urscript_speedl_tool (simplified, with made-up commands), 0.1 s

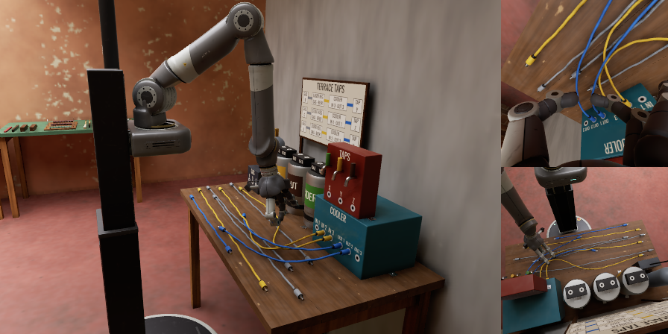R 113 536 1163, 22 97 -9, 38 0 93, 19, tips 0 -22 157, 30 125 157, 0 20 160, -30 125 157. Base. Camera 696, 0 28 96, 100 -2 0

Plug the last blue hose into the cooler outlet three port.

speedl(in_tool([0.024, 0.001, 0.000, 0.07, -0.02, 0.12]), a=5)
rq_move(224)
set_thumb([0.000, 0.000, 0.000])
set_index([0.000, 0.000, 0.000])
set_middle([0.000, 0.000, 0.000])
set_ring([0.000, 0.000, 0.000])
set_base([0.000, 0.000, 0.00])
